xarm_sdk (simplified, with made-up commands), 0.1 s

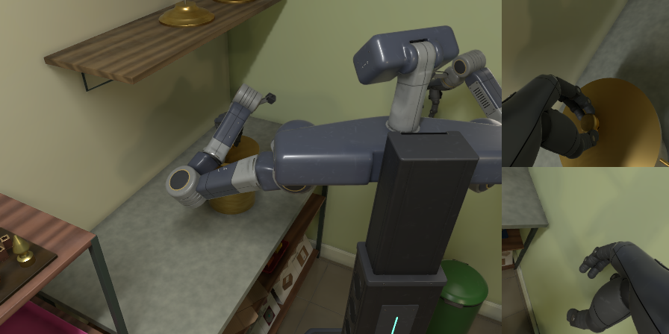R 544 -269 288, 0 1 -100, 97 25 0, 54, tips 15 12 125, 24 81 125, 6 81 125, -10 40 66, -21 39 59. L 445 384 234, 1 2 -100, -84 -54 -2, 20, tips 15 -29 124, 24 -64 125, 6 -65 125, -10 -43 56, -22 -42 51. Base. Camera -733 306 970, 81 1 -58, 1 -100 -1
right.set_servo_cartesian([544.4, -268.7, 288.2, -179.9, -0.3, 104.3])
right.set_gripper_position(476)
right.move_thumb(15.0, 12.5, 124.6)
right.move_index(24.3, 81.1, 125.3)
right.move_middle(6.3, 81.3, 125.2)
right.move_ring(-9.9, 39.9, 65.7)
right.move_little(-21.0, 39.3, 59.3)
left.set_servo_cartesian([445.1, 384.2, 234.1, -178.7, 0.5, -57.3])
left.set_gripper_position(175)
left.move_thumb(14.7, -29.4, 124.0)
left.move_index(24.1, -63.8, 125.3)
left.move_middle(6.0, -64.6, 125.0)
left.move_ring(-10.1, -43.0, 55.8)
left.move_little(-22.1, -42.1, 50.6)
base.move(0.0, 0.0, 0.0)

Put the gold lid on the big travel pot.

right.set_servo_cartesian([544.3, -268.9, 288.4, -179.9, -0.4, 104.3])
right.set_gripper_position(477)
right.move_thumb(14.9, 12.6, 124.6)
right.move_index(24.2, 81.1, 125.3)
right.move_middle(6.3, 82.0, 125.2)
right.move_ring(-9.9, 39.9, 65.8)
right.move_little(-20.9, 39.6, 58.9)
left.set_servo_cartesian([423.7, 391.9, 224.0, -178.8, 0.5, -58.5])
left.set_gripper_position(41)
left.move_thumb(16.4, -48.0, 118.0)
left.move_index(22.0, -54.0, 122.2)
left.move_middle(5.5, -55.5, 121.4)
left.move_ring(-10.0, -42.6, 55.8)
left.move_little(-21.4, -41.3, 51.2)
